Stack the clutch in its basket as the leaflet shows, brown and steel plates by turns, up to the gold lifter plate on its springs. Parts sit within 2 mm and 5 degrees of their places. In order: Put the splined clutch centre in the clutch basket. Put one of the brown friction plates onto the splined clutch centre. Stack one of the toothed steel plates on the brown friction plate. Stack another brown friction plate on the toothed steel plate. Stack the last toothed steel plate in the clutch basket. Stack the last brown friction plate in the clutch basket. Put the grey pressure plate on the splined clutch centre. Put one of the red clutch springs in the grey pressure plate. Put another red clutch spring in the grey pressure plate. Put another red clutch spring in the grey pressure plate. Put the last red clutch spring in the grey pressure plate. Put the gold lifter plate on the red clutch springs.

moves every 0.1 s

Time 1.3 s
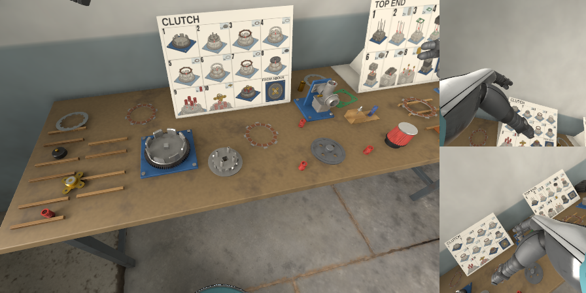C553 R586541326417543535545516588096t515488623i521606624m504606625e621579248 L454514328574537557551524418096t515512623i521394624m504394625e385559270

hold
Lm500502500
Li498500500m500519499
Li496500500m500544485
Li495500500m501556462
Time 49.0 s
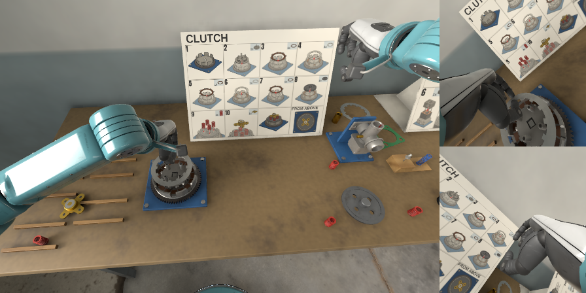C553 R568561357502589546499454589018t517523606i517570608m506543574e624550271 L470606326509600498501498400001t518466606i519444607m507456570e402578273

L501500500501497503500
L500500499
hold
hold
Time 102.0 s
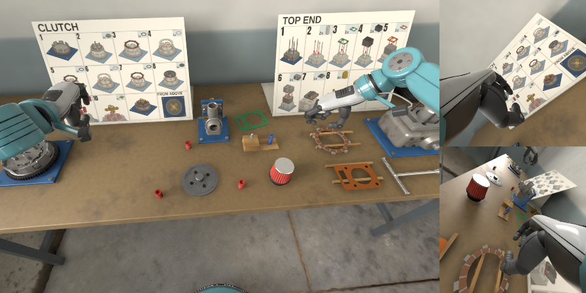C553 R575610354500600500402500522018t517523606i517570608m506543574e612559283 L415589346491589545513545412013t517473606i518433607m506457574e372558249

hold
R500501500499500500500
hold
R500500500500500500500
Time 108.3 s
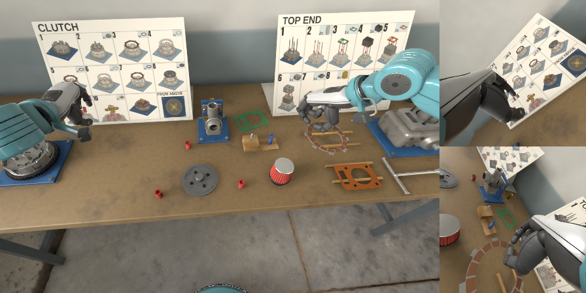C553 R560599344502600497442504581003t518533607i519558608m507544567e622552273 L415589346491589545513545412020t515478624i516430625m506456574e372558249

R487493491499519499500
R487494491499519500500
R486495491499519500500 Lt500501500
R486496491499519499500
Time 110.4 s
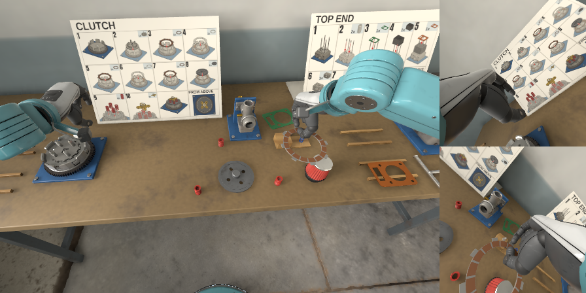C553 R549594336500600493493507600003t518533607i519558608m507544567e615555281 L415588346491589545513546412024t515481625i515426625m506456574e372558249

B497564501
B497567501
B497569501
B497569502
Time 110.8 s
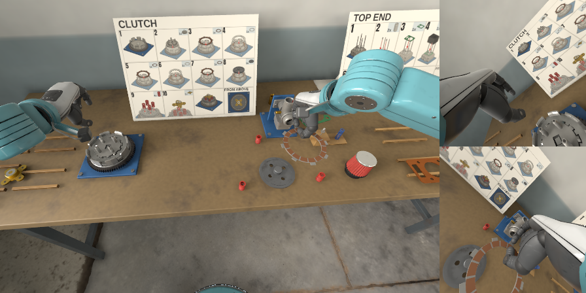C553 R549594336500600493493507600003t518533607i519558608m507544567e615555281 L415588346491589545513545412024t515481625i515426625m506456574e372558249

B497567502
B498565501
B498562501
B498557501
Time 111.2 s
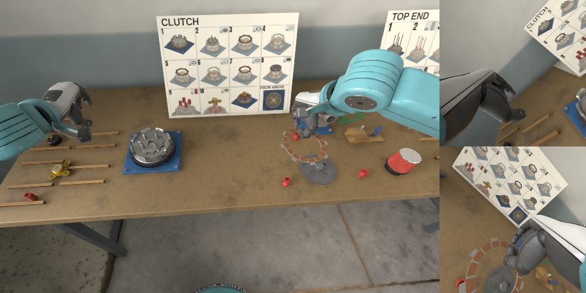C553 R549594336501600493493507600003t518533607i519558608m507544567e615555281 L415589346491589545513545412024t515481625i515426625m506456574e372558249

B498551501
B498544501
B498537501
B499529500
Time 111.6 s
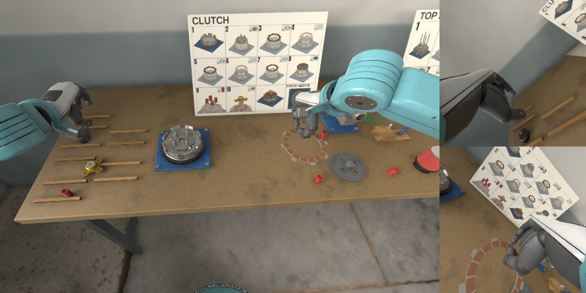C553 R549594336501600493493507600003t518533607i519558608m507544567e614555281 L415589346491589545513545412024t515481625i515426625m506456574e371558249

B499520500
B499511500
hold
hold
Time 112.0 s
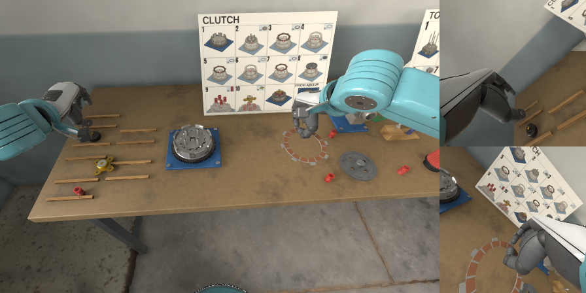C553 R549594336501600493493507600003t518533607i519558608m507544567e616555281 L415589346491589545513545412024t515481625i515426625m506456574e373558249

hold
hold
hold
R486500504
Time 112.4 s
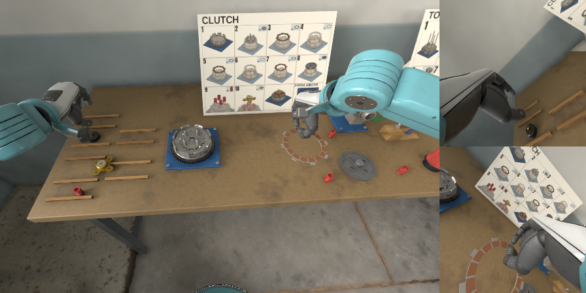C553 R549594336501600493493507600003t518533607i519558608m507544567e615555281 L415589346491589545513545412024t515481625i515426625m506456574e372558249

R472501509
R460502512
R455502513500501500500
R452502514
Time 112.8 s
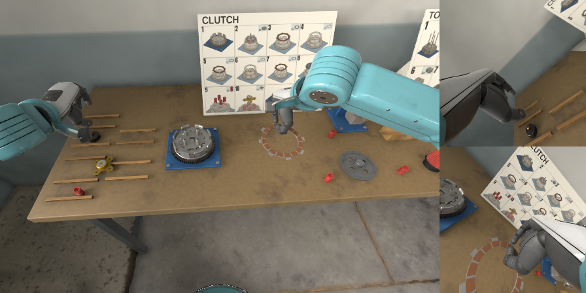C553 R537595340500600492493508599003t518533607i519558608m507544567e602558291 L415589346491589545513545412024t515481625i515426625m506456574e372558249

R452503514
R452505514e456501522
R453506514
R453508514501501500500
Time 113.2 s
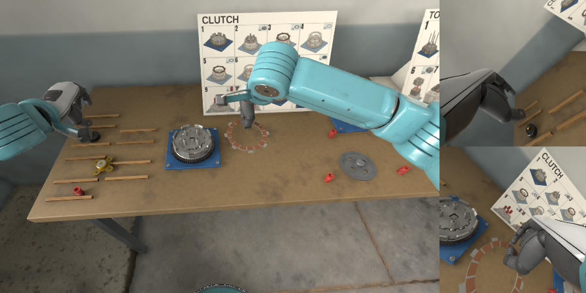C553 R514597346501600492494508600003t518533607i519558608m507544567e583559301 L415588346491589545513545412024t515481625i515426625m506456574e372558249

R454510513
R454512513
R454513513t501503497i500496499m500499501
R455514513
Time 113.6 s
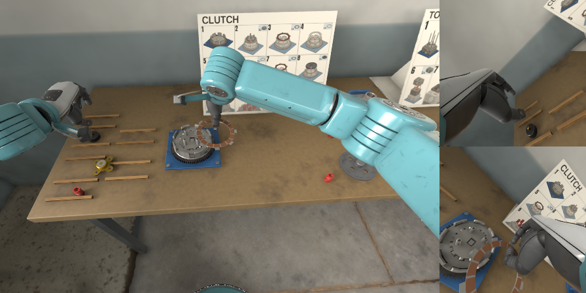C553 R494601352501600492495508600003t518533607i519558608m507544568e563561304 L415588346491589545513545412024t515481625i515426625m506456574e372558249

R458513513e455496499
R467511510501501500500e464495498
R478507507
R488504504
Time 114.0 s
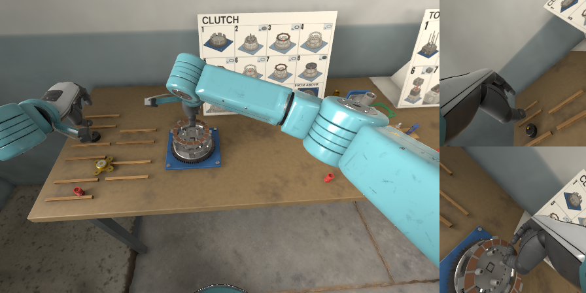C553 R480606356501600493496507600002t519533606i518558608m507543568e547559304 L415589346491589545513545412024t515481625i515426625m506456574e372558249

R494501502e495496500
hold
hold
hold
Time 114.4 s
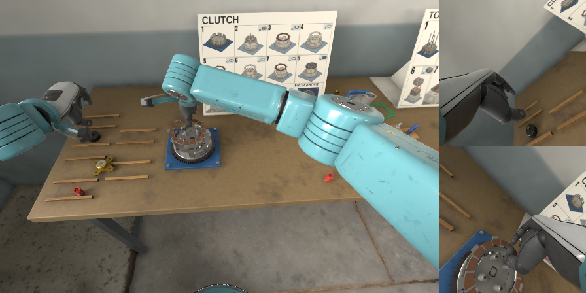C553 R478607356501600493496507600002t519533606i518558608m507543568e546558304 L415589346491589545513545412024t515481625i515426625m506456574e372558249

hold
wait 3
R500502500
R501504501500499499500
R501505500500498499500
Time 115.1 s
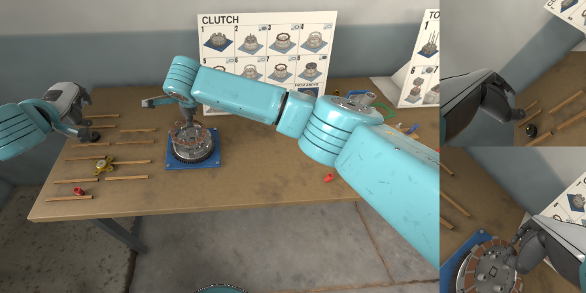C553 R479608357502600493495507600002t519534606i518558608m507543568e546559303 L415589346491589545513545412024t515481625i515426625m506456574e372558249

R501505500501497499500t499502498i501495498
R501506500501498498500
R502506500501498498500
R501506500501498499500
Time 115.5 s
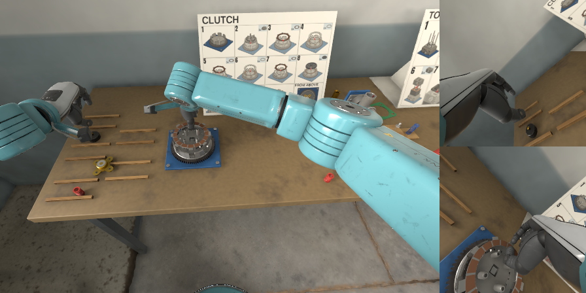C553 R479610357504600495492506600002t518533606i518558608m507543568e546560303 L415589346491589545513545412024t515481625i515426625m506456574e372558249

R501505500501498499500
R501505500
R501506500
R500506500
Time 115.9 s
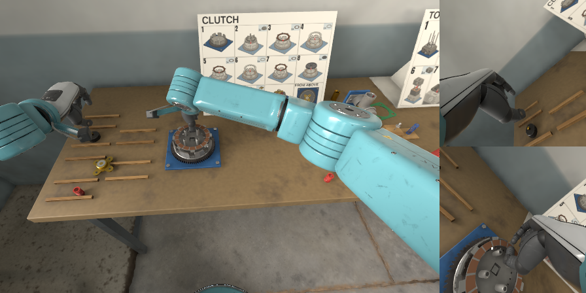C553 R480612357505600496491505599002t518533606i518558609m507543568e546561303 L415589346491589545513545412024t515481625i515426625m506456574e372558249

R500506500
R500506500
R500506500
R500504500
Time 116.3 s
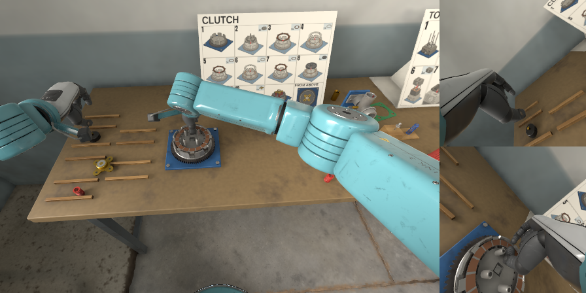C553 R480615357505600495491505599002t518534606i518558609m507543568e546562302 L415589346491589545513545412024t515481625i515426625m506456574e372558249

R500502500
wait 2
Rt500501499i501496498
Ri500499500
Rt500499500i500501500
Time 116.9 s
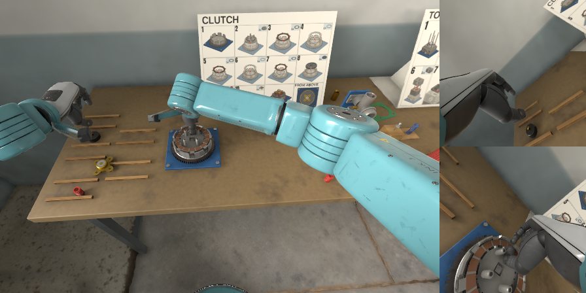C553 R480615357505600495491505599003t518534606i518558609m507543568e546562302 L415589346491589545513545412024t515481625i515426625m506456574e372558249

Rt500498500
Rt500497500i500502500
Rt500497500i500503500
Rt499494500i499508499m500500501
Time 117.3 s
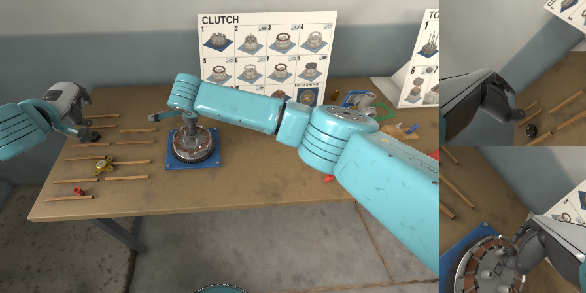C553 R480615357505600496491505599006t518531606i518561609m507543568e546562302 L415589346491589545513545412024t515481625i515426625m506456574e372558249

Rt499492502m500500503
Rt499492502m500500504
Rt499494501m500500504
hold
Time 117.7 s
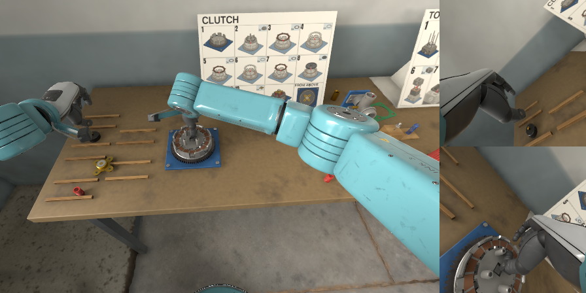C553 R480615357505600496491505599017t517523607i517567608m507543572e546562302 L415589346491589545513545412024t515481625i515426625m506456574e372558249

Rm500500502
Rt500499500
Rt500501500i500499500
hold
R500499500t500502500
R500490500
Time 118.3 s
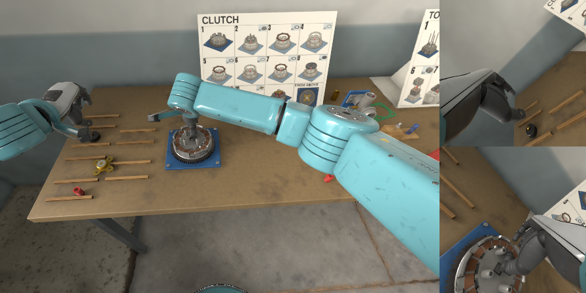C553 R480615357505600495491505599017t517523606i517567608m507543574e546562302 L415589346491589545513545412024t515481625i515426625m506456574e372558249

R501480500501500500500t500502500
R511476498504500501500t501503500
R523477496507500502500e535495506
R537479493511501504500e552498503
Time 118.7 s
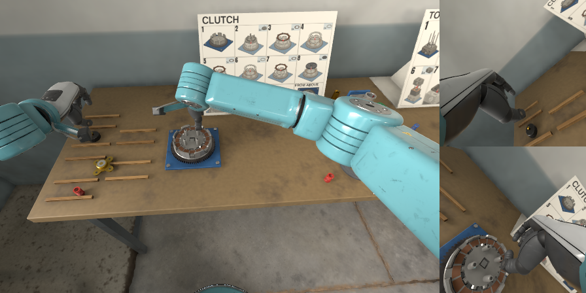C553 R486605356503600503491497600014t517526606i517567608m507543574e554560304 L415589346491589545513545412024t515481625i515426625m506456574e372558249

R546480490514501506500t500501500
R551482488515501506500
R552482489515501506500
R552483489514501505500e560500482
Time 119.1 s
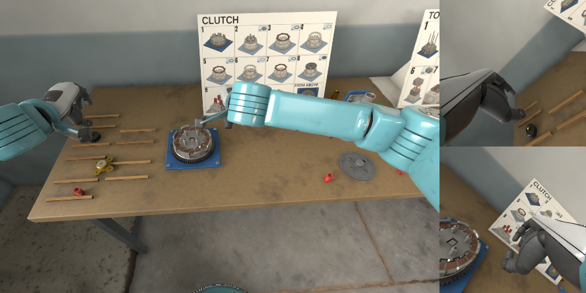C553 R507597352494597525493474596013t517527606i517567608m507543574e580562301 L415589346491589545513545412024t515481625i515426625m506456574e372558249

R552484489513501504500e557497478
R552487490511502503500e553495474
R553489491509502501500e549493470
R553492490506503500500e546491468
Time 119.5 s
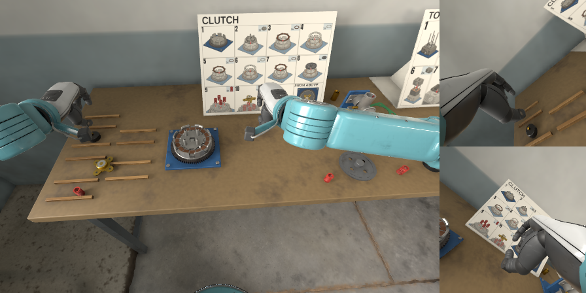C553 R529591348491591540497459591013t517527606i517567608m507543574e603560290 L415589346491589545513546412024t515481625i515426625m506456574e372558249

R553494490504503498500e542489467
R553496491503503497500e538486466
R553497491501504496500e535484464
R553498491500504496500e530482463
